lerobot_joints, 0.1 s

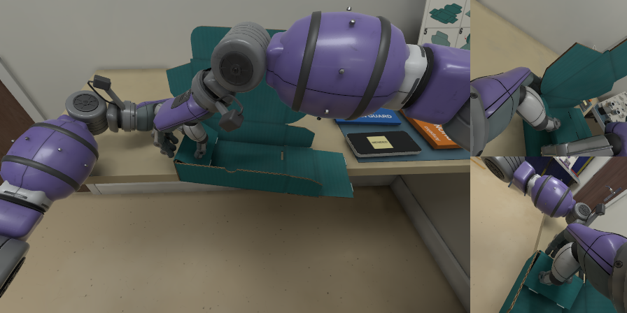R joints 123 22 -89 96 88 -52 -9, 517 97 824, 9 2 -100, 14 99 3, 39, tips 15 20 124, 21 74 125, 4 75 125, -12 75 122. L joints 78 29 -27 71 107 -67 21, 606 75 821, -38 -90 -21, -92 34 20, 50, tips 15 -14 125, 21 -79 126, 5 -79 125, -12 -80 122. Torso joints 262. Base. Head 0 47. Camera 207 -1 1143, 68 0 -73, 0 -100 0
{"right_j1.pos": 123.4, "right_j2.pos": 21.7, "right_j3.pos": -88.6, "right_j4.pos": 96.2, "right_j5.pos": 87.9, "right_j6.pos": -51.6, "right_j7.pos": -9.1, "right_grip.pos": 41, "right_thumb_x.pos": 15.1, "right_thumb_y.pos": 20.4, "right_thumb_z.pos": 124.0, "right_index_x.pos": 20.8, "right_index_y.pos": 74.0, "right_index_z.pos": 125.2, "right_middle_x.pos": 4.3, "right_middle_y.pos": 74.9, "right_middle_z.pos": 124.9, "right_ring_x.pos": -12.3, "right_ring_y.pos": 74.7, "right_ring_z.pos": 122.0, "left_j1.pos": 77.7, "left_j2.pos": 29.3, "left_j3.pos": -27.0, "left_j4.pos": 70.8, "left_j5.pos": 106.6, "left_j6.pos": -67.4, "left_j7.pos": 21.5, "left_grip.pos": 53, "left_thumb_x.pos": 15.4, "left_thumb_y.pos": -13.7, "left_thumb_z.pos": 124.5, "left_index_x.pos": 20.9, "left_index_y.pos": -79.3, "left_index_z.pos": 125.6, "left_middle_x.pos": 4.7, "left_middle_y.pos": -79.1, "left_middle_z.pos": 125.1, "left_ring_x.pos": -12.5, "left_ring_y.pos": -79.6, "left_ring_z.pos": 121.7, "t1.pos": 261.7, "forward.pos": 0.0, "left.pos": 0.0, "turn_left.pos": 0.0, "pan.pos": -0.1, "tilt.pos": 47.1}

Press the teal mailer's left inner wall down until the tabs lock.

{"right_j1.pos": 123.2, "right_j2.pos": 21.7, "right_j3.pos": -88.7, "right_j4.pos": 96.1, "right_j5.pos": 87.8, "right_j6.pos": -51.5, "right_j7.pos": -9.3, "right_grip.pos": 42, "right_thumb_x.pos": 15.1, "right_thumb_y.pos": 21.4, "right_thumb_z.pos": 124.0, "right_index_x.pos": 20.8, "right_index_y.pos": 73.0, "right_index_z.pos": 125.2, "right_middle_x.pos": 3.3, "right_middle_y.pos": 74.9, "right_middle_z.pos": 124.9, "right_ring_x.pos": -12.3, "right_ring_y.pos": 73.7, "right_ring_z.pos": 122.0, "left_j1.pos": 77.0, "left_j2.pos": 29.0, "left_j3.pos": -26.7, "left_j4.pos": 70.2, "left_j5.pos": 106.8, "left_j6.pos": -67.4, "left_j7.pos": 19.9, "left_grip.pos": 37, "left_thumb_x.pos": -0.5, "left_thumb_y.pos": -16.9, "left_thumb_z.pos": 122.5, "left_index_x.pos": 20.9, "left_index_y.pos": -79.2, "left_index_z.pos": 125.6, "left_middle_x.pos": 4.9, "left_middle_y.pos": -77.4, "left_middle_z.pos": 124.5, "left_ring_x.pos": -12.4, "left_ring_y.pos": -78.1, "left_ring_z.pos": 121.7, "t1.pos": 261.5, "forward.pos": 0.0, "left.pos": 0.1, "turn_left.pos": 0.0, "pan.pos": -0.2, "tilt.pos": 47.1}
